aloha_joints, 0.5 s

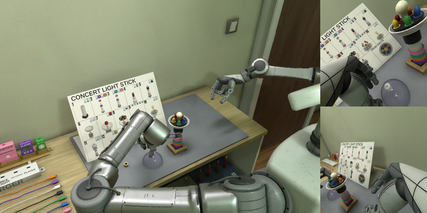R joints 51 80 -55 100 -52 37 -172, 591 -216 214, -20 68 -71, 96 28 0, 16, tips 15 28 134, 16 73 136, 7 47 80, -11 43 71. L joints 59 63 -55 116 -128 68 -127, 591 168 104, 5 -1 -100, -97 24 -5, 31, tips 15 -27 134, 26 -74 135, 7 -75 135, -11 -43 71. Torso joints 646. Base. Camera -137 686 986, 64 -50 -59, -60 -80 3
[1.036, 1.098, -0.954, 2.017, -2.226, 1.192, -2.209, 0.30, 0.015, -0.027, 0.134, 0.026, -0.074, 0.135, 0.007, -0.075, 0.135, -0.011, -0.043, 0.071, 0.883, 1.396, -0.968, 1.753, -0.911, 0.645, -2.997, 0.15, 0.015, 0.028, 0.134, 0.016, 0.073, 0.136, 0.007, 0.047, 0.080, -0.011, 0.043, 0.071, 0.646, 0.000, 0.000, 0.000]

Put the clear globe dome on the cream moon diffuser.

[1.043, 1.050, -0.969, 1.995, -2.258, 1.206, -2.193, 0.30, 0.015, -0.027, 0.134, 0.026, -0.074, 0.135, 0.007, -0.075, 0.135, -0.011, -0.043, 0.071, 0.883, 1.396, -0.968, 1.751, -0.911, 0.646, -2.998, 0.15, 0.015, 0.028, 0.134, 0.016, 0.073, 0.136, 0.007, 0.047, 0.080, -0.011, 0.043, 0.071, 0.646, 0.000, 0.000, 0.000]
